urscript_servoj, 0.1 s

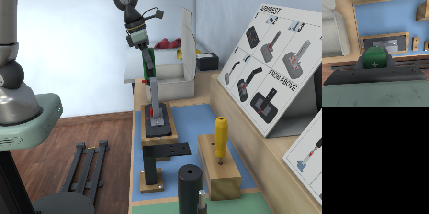R joints 5 12 5 109 -2 44 2, 544 -4 233, 26 0 -97, -1 -100 0, 42. Torso joints 430. Camera 534 -879 485, 4 90 -44, 99 -8 -7
servoj([0.0807, 0.2164, 0.0831, 1.8991, -0.0302, 0.7656, 0.0279])
rq_move(158)
set_torso([0.430])

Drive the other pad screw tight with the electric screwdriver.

servoj([0.0786, 0.2359, 0.0826, 1.8738, -0.0319, 0.7663, 0.0300])
rq_move(182)
